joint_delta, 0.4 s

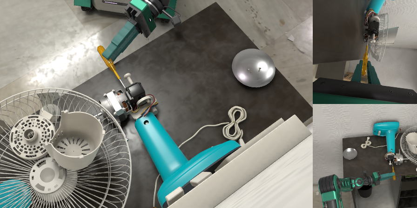R joints -55 61 -17 98 62 -4 -17, 970 158 30, 85 -49 -18, 12 -15 98, 17. Camera 1404 372 901, -34 -6 -94, -17 98 0

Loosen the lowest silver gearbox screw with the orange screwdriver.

R614322557538247579429491
